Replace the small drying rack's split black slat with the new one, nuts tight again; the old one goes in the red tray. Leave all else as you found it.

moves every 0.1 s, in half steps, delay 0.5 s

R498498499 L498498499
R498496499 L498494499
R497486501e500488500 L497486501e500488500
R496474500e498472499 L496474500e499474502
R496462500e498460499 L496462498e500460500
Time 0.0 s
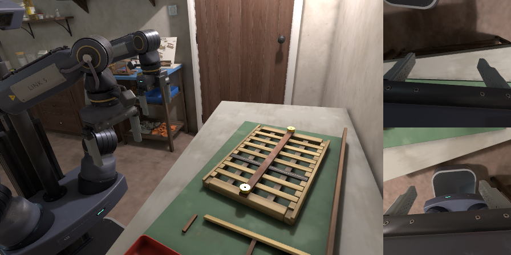C527 R449576371500600500442500418110e375543362 L462580448500600500558500582110e398538491

R498452499e502458501 L498452499e501458498
R498442499e507458503 L498442499e503456497
R498448499e504460502 L497448501e503458499
R497454501e502458501 L498454499e500458500
R498458499e500456500 L498458499e500458500
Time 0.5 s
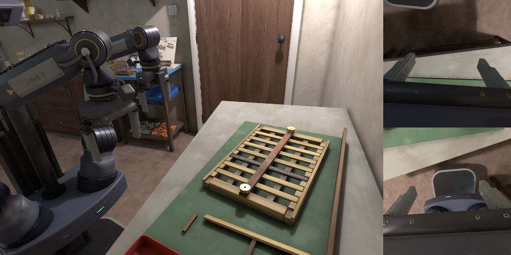C527 R449572371499600500442500418110e376541362 L461576448500600500558500582110e398536491

R496458498e500456500 L496456498e500456500
R496456498e498456499 L496456500e500456500
R496456500e500456500 L497456501e500456500
R497454501e500456500 L497456501e500456500
R497454501e500456500 L498454499e500456500
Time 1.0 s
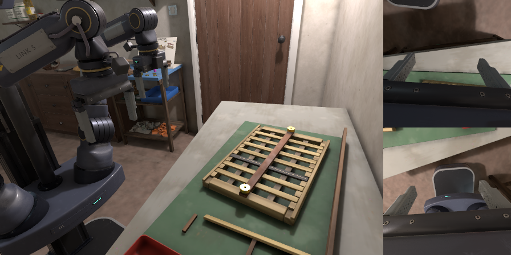C527 R449558371500600500442500418110e376528363 L462562448500600500558500582110e398522491

R498454499e500456500 L496454498e500456500
R496456498e500456500 L496454498e500456500
R496458498e500458500 L496458498e500458500
R497458501e501458498 L497458501e500458500
R497460501e497456497 L497462501e498456499
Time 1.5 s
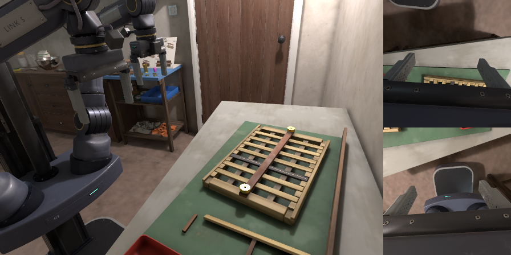C527 R449548371500600500442500418110e376518363 L462552449500600500558500582110e398513491

R498474499e495460496 L497472501e497462501
R496486498e496476498 Le500478500
L496494498
hold
hold
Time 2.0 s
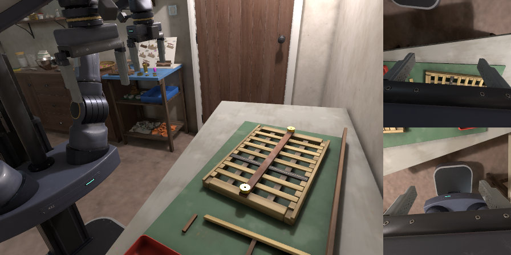C527 R449536371499600500442500418110e376504363 L462540449500600500558500582110e398499491

hold
hold
B501504500
B503512500
B506523500
B509533500
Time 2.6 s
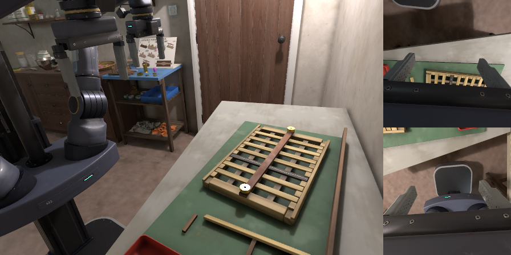C527 R449534371499600500442500418110e375501362 L462539448500600500558500582110e398496491

B511543499
B513551499
B515558500
B517564500
B518567499
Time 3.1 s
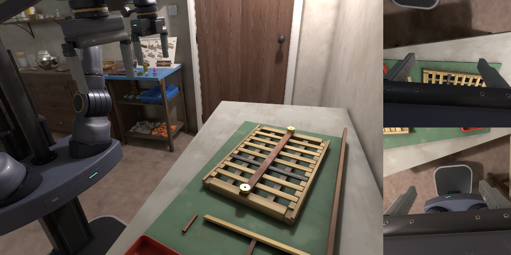C527 R453534375500600500442500418110e379501366 L466538452500600500558500582110e402496494

B518566499
B517565500
B516563500
B515560499
B514552499
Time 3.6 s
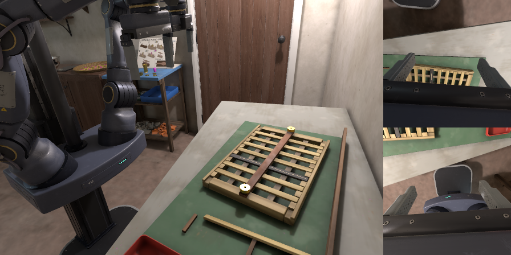C527 R477534395500600500442500419110e401501384 L490538472500600500558500582110e423496512

B512545500
B509534500
B506525500
B503513500
hold
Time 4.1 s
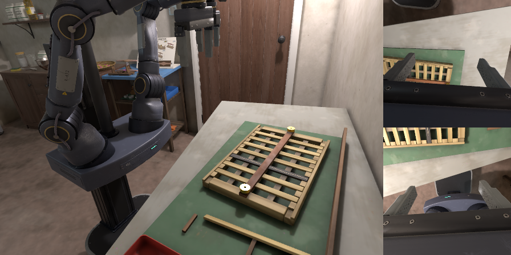C527 R503534416499600500442499419110e427501406 L516539494500600500558500581110e450496534

hold
L498498499
hold
hold
hold
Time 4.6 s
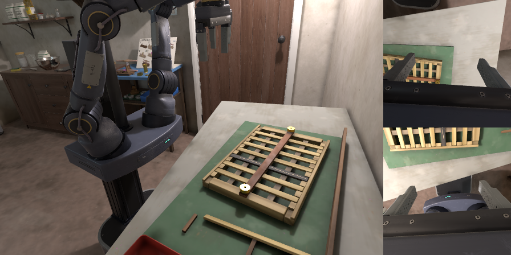C527 R513534425499600500442500419110e440501417 L527538502500600500558500581110e463496545

hold
R499510491500516500460 L506508492500514500460
R502526479500536500460 L519522480500534500460
R506550461500566500460 L538546462500566500460
R508570445500594500500 L555564447501594498500
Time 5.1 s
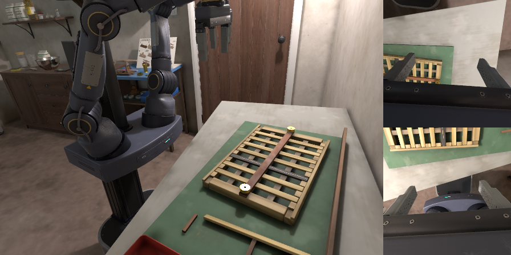C527 R513534425499600500442500419110e440501417 L527539502500600500558500581110e463496545

R509582437501610498460 L565576438501610498460
R512586436501616498460 L569582434498618499460
R511590433501620498462 L573586431498624499466
R513590432500622500500 L573586431499624497500
R513588434500620500500 L573584431499622497500
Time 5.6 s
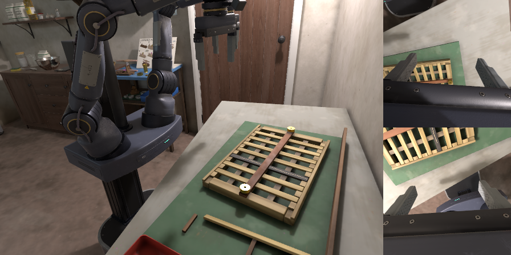C527 R515542420499600500418499443102e439501415 L533545497499600500582501557097e468496542

R511588433500622500500 L574584432499624497500
R511588433498620499500 L574584432499624497500
R512586436498618499500 L573582431499622497500
R513588434498618499500 L573584431498624499500
R512584436501614498500 L571580434498616499500
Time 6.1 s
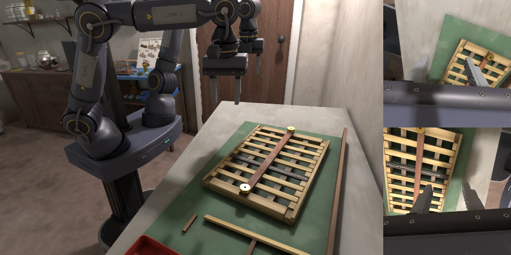C527 R519565402499600501410499544044e440502413 L552567480499600500590501456054e487496528

R508566449501592498500 L556564450499592497500
R503550462500570500500e545534523 L540546462499570497500
R501540472499554502500e561542562 L530532469499556497500
R505538474498550499500e575560584 L529534471498552499500
R506528476498542499500e567568572 L525530478500542500500e544556499
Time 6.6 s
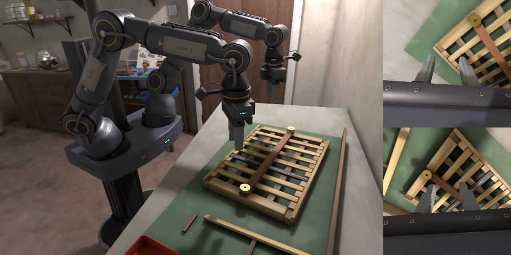C527 R522589385499600500496500600042e450509412 L571590462499600500500500400042e512509513

R504522480498534499500e557570555 L515524480500532500500e553574524
R500516485500526500500e546568539 L514514487499524497500e552582535
R499510491500514500500e531548524 L509506493e536560524
hold
L496496498500500500500
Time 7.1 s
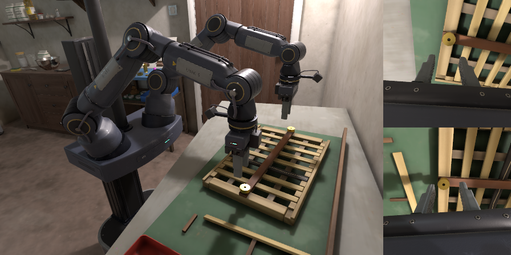C527 R524602376500600500553500585042e464520421 L582602453500600500444500417042e524522504

hold
hold
hold
hold
R496498500 L496496500
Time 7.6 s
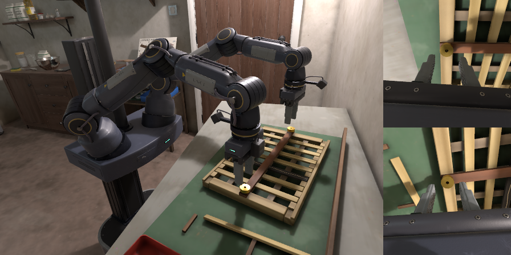C527 R525605373500600500565500576042e474533431 L585605450500600500433500426042e534536510

R494498500 L494496500
hold
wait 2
R501514498 L503512497
R503530497499502497500 L506530496
R503546497 L506544496
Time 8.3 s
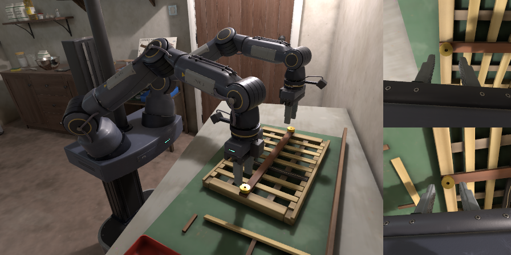C527 R525605373500600500565500576042e473532431 L584604450500600500433500426042e534536510

R501544498 L503544497
R498532499 L500532500
R498516499500500500471 L497518501500500500471
hold
hold
hold
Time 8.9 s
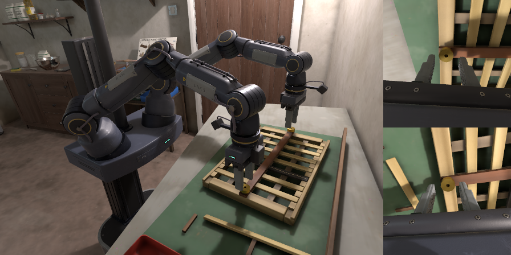C527 R526610373500600500566500575042e475535431 L585610450500600500433500426042e535539509

hold
hold
R497498501500492500500 L498496499500492500500
R497498501500450500500 L498496499500452500500
R497498501500404500500e495490485 L498496499500404500500
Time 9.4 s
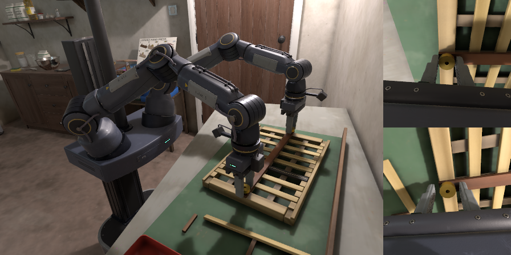C527 R526615373500600500566500575038e476537430 L586615450500600500433500426027e536541509

R498498499500380500500 L498496499501380498500
R498498499500378500500 L498496499501378498500e494492489
R498498499500376500500 L498496499500376500500
R497498501500374500500 L498496499500374500500
R497498501500374500500 L498496499500374500500
